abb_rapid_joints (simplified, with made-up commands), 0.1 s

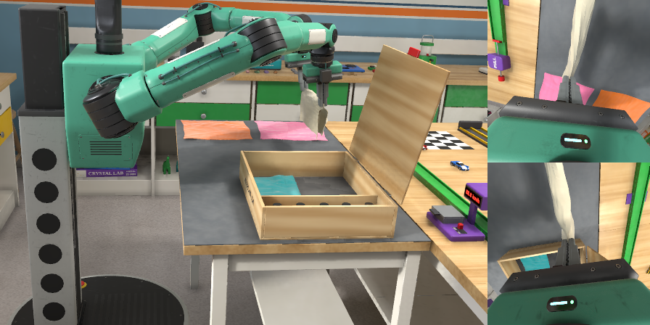R joints 117 4 -111 65 -61 77 -37, 691 51 221, 13 10 -99, 99 3 13, 2. L joints 120 41 -113 83 -69 81 -51, 686 271 220, 14 -8 -99, -99 -4 -14, 2. Torso joints 465. Base. Camera 175 -1674 628, 15 93 -33, 99 -14 5
T_ROB_R: MoveAbsJ [117.2,4.4,-110.9,64.9,-60.7,77.2,-37.3], v10, fine, tool0;
T_ROB_R: g_MoveTo 2.3;
T_ROB_L: MoveAbsJ [120.1,40.6,-113.1,82.5,-69.0,81.2,-50.6], v10, fine, tool0;
T_ROB_L: g_MoveTo 2.3;
Set_torso [465.1];
Set_base [0.0,0.0,0.0];

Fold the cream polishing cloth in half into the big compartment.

T_ROB_R: MoveAbsJ [119.2,8.7,-111.4,69.4,-61.9,76.4,-37.4], v200, fine, tool0;
T_ROB_R: g_MoveTo 0.0;
T_ROB_L: MoveAbsJ [120.9,37.9,-112.4,83.1,-69.0,80.2,-48.0], v200, fine, tool0;
T_ROB_L: g_MoveTo 0.0;
Set_torso [463.6];
Set_base [-0.1,-0.1,0.0];
